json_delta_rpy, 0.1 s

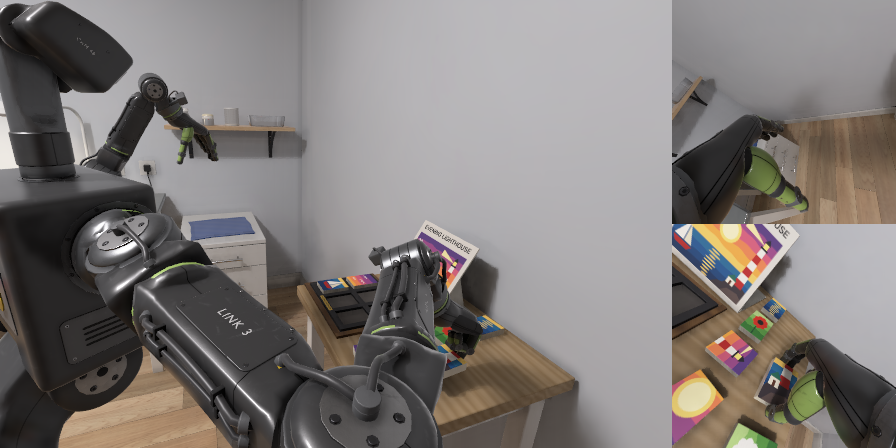R 382 -475 55, 1 0 -100, 89 -46 0, 66, tips 15 6 125, 24 87 126, 6 87 125, -10 41 57, -21 41 52. L 474 348 307, 0 0 -100, -100 0 0, 96, tips 15 12 123, 21 -106 124, 4 -106 125, -13 -107 122, -28 -104 102. Base. Camera -131 -610 447, 78 55 -30, 59 -81 3

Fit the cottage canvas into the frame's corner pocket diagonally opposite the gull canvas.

{"right": {"position": {"x": 5.9, "y": 21.0, "z": 0.6}, "rotation": {"roll": -0.2, "pitch": 0.3, "yaw": -0.4}, "grip": 0.53, "ring": {"ring_x": -0.9, "ring_y": 0.7, "ring_z": -0.4}}}
